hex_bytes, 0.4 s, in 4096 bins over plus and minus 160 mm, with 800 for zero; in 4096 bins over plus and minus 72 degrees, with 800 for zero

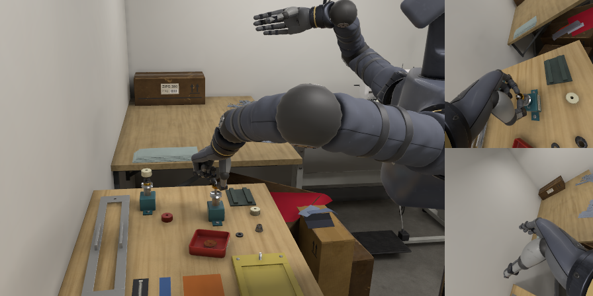R 118 84 1347, -96 17 -20, -20 4 98, 96, tips 15 -12 123, 21 106 124, 4 106 125, -13 107 122, -28 104 102. L -14 462 1022, -2 100 4, 52 5 -85, 6, tips 18 -31 107, 18 -60 108, 7 -44 67, -10 -42 59, -22 -40 54. Base. Camera 545, 0 33 94, 100 -1 0

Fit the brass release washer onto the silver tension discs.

8008008008008008000008008008008008008008008008008008008008008008007FF8058CA800800800F90800800800800800800800800800800800800800800800800800800
